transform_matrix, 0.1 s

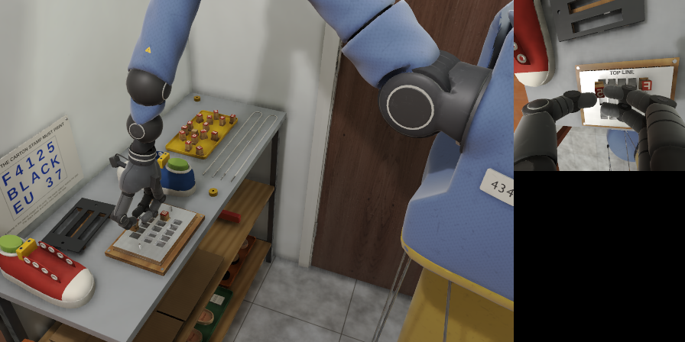R 383 -749 899, 20 -7 -98, -97 -14 -19, 7, tips 0 -15 158, 15 15 160, -15 13 159. Base. Camera 856 -39 1670, -64 -47 -60, -61 80 2
matrix: 0.121 -0.972 0.202 0.383 -0.988 -0.139 -0.073 -0.749 0.099 -0.191 -0.977 0.899; gripper: 0.007; thumb: 0.000 -0.015 0.158; index: 0.015 0.015 0.160; middle: -0.015 0.013 0.159
base: 0.000 0.000 0.000

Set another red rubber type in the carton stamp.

matrix: 0.115 -0.977 0.177 0.385 -0.982 -0.139 -0.127 -0.749 0.149 -0.159 -0.976 0.887; gripper: 0.004; index: 0.015 0.012 0.159; middle: -0.015 0.012 0.159
